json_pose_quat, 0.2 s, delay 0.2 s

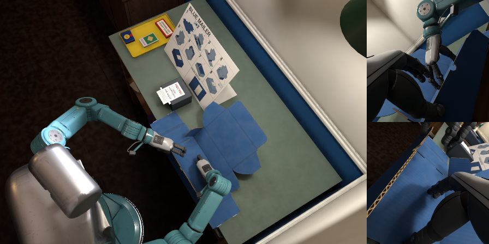R 592 -78 15, 3 2 -100, 11 99 2, 96, tips 15 -9 124, 21 103 125, 4 105 125. L 516 42 87, 34 -33 -88, -63 62 -47, 58, tips 13 -13 125, 21 -86 126, 4 -86 125. Base. Camera 339 -324 1407, 20 33 -92, 87 -49 1
{"right": {"position": [0.592, -0.078, 0.015], "rotation": [0.016, 0.056, 0.998, 0.010], "gripper": 0.096, "thumb": [0.015, -0.009, 0.124], "index": [0.021, 0.103, 0.125], "middle": [0.004, 0.105, 0.125]}, "left": {"position": [0.516, 0.042, 0.087], "rotation": [0.095, -0.377, 0.894, -0.225], "gripper": 0.058, "thumb": [0.013, -0.013, 0.125], "index": [0.021, -0.086, 0.126], "middle": [0.004, -0.086, 0.125]}, "base": [0.000, 0.000, 0.000]}

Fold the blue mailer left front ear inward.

{"right": {"position": [0.590, -0.080, 0.003], "rotation": [0.010, 0.054, 0.998, 0.009], "gripper": 0.083, "thumb": [0.015, -0.003, 0.124], "middle": [0.005, 0.100, 0.126]}, "left": {"position": [0.469, 0.044, 0.079], "rotation": [0.115, -0.305, 0.884, -0.335], "gripper": 0.062, "thumb": [0.014, -0.009, 0.125]}}
